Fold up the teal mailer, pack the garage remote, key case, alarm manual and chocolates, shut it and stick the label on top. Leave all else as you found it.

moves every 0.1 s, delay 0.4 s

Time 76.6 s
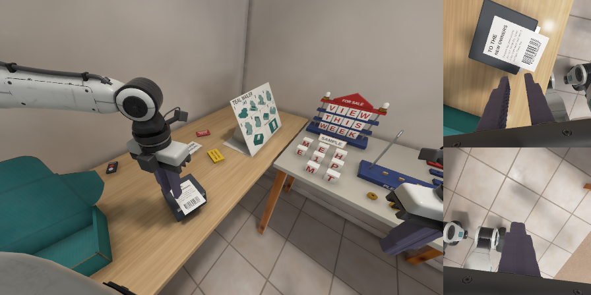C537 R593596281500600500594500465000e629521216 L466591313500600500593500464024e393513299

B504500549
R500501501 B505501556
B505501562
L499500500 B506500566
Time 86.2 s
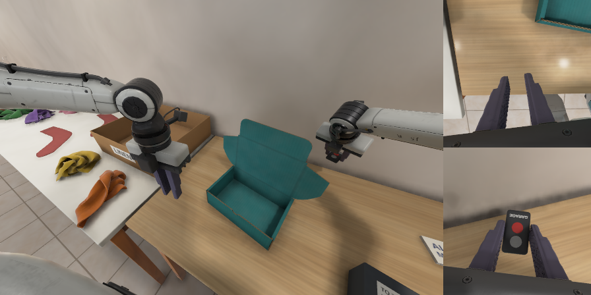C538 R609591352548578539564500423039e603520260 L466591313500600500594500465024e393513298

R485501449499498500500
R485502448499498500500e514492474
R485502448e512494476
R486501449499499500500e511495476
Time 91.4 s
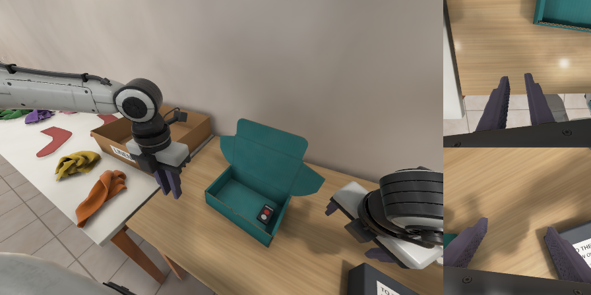C538 R586601289532592524538511408093e624517231 L466591313500600500594500465024e393513298

R551501495497512506500
R551500501497512506500
R551500504498512505500
R551500505499512505500
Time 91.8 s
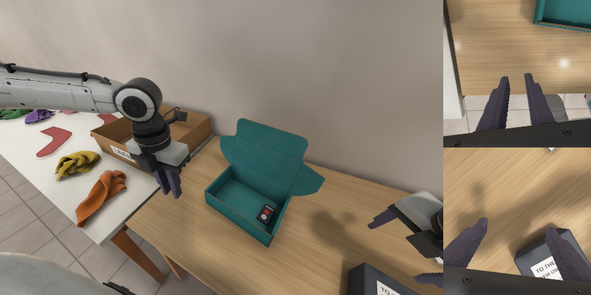C538 R607600281526595517521511403093e631524208 L466591313500600500594500465024e393513298

R551500505499511506500e500500501
R551500505498511506500e499495508
R551499506498512505500e499497514
R550500506499512505500e499499518
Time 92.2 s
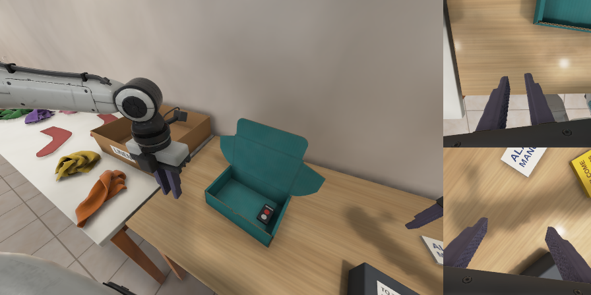C538 R630601282519598509502509400093e632528202 L466591313500600500594500465024e393513298

R550502505499511506500
R548507505498511506500
R535523504498512505500
R520536502499511505500
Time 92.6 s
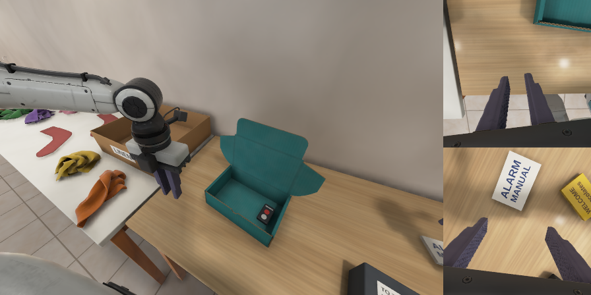C538 R651601284510599504484505401093e632527208 L466591313500600500594500465024e393513298

R510527501500507503500
R503510501500503500500
hold
hold
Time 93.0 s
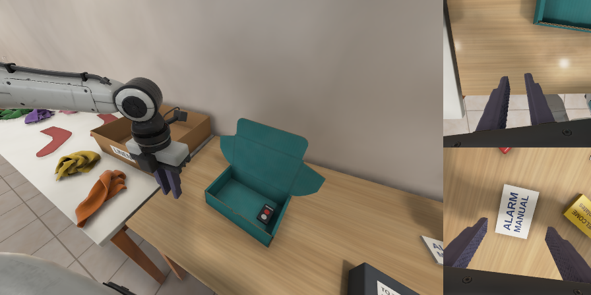C538 R667609285500600500468500405093e630531220 L466591313500600500594500465024e393513298

R500513500
R499526501500501500500
R499531501
R500529501500501500500
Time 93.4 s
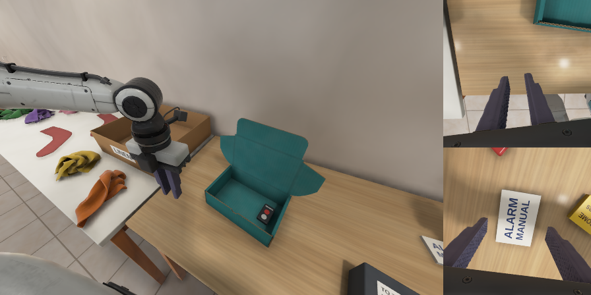C538 R667612286500600500465500406093e630532222 L466591313500600500594500465024e393513298

R500522500
R500513500
R499506500
hold
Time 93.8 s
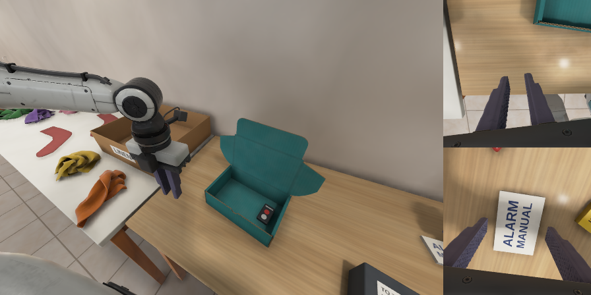C538 R667624286500600500464500407093e630537224 L466591313500600500594500465024e393513298

hold
R501499500500500500479
hold
hold
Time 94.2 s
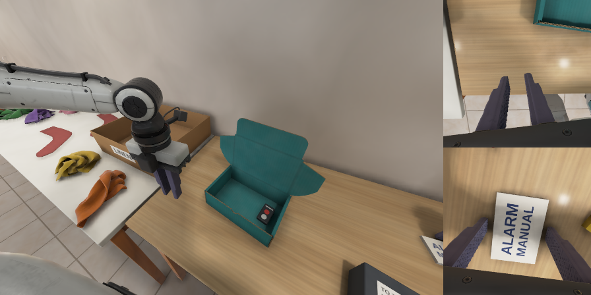C538 R667628286500600500464500407093e630539225 L466591313500600500594500465024e393513298

hold
R499500500500500500496
hold
R500499500
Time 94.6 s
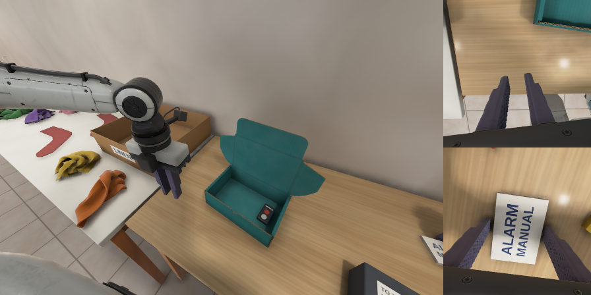C538 R667627286500600500464500407074e630539225 L466591313500600500594500465024e393513298

R501493500
R500485500
R500473500
R500466499e501485495
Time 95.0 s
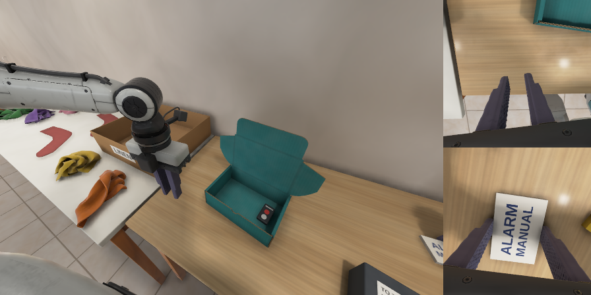C538 R667627286500600500464500407074e630539224 L466591313500600500594500465024e393513298

R500476500e499486498
Re499495500
R500500500
hold
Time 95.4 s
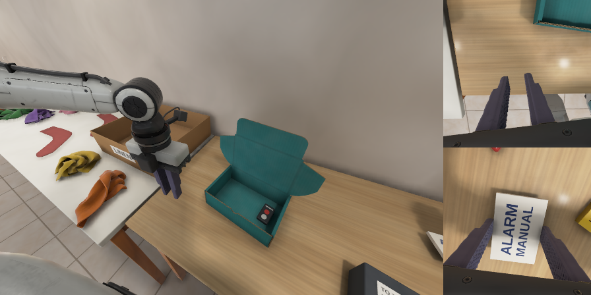C538 R667617286500600500464500407074e630534222 L466591313500600500594500465024e393513298

R500496500
R499477500500501500500
R495459501500502500500
R476463501500502500500
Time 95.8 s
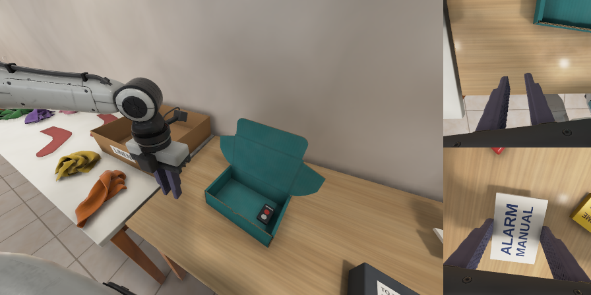C538 R667615286500600500464500407074e630533222 L466591313500600500594500465024e393513298

R457480501500502500500
R448493501499502500500
R446498501499502501500e501495489
R445500501500503501500e500494492
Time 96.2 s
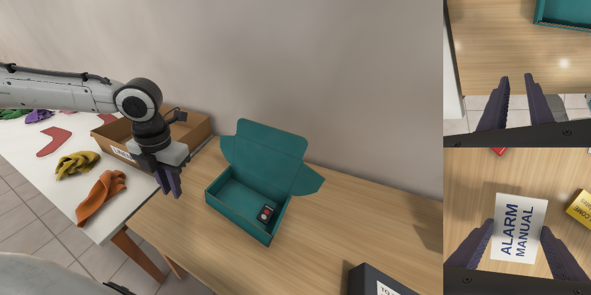C538 R663602286500600500462500408074e630528219 L466591313500600500594500465024e393513298

R444501501500503501500
R444500502500502501500
R445500502500502501500
R445500502500502501500
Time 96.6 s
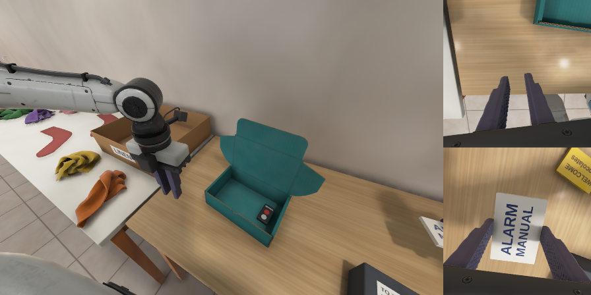C538 R640600287501600500458500409074e631525212 L466591313500600500594500465024e393513298

R444500502500502501500e496491514
R444500501500502501500e494489518
R445500501500503501500e493490520
R446500502e491491524
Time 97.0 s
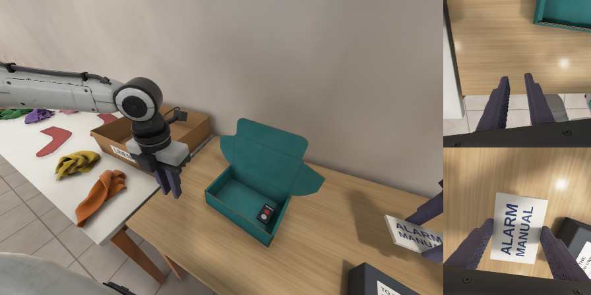C538 R616600288501600500455501411074e630524214 L466591313500600500594500465024e393513298

R446500502500502501500e489490527
R445500501499502501500e486490531
R445500503500502501500e482490534
R446500508500503501500e478490537
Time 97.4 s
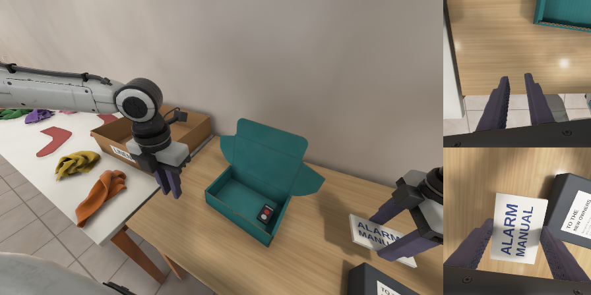C538 R592600288501600500452501412074e627519224 L466591313500600500594500465024e393513298

R448500514e473492540
R452500523500502501500e469496542
R455500531501502501500e465498541
R458500535501503500500
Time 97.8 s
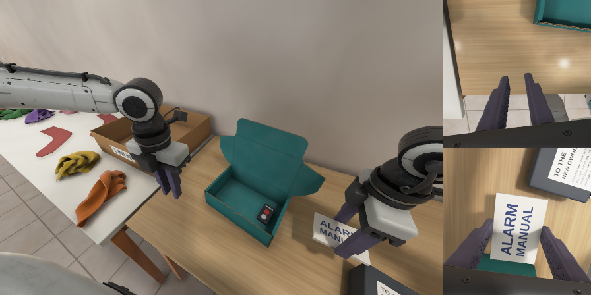C538 R568600290501600500449500414074e619514239 L466591313500600500594500465024e393513298

R459499537
R460500537501502501500
R460500537501502501500
R460500537501502500500
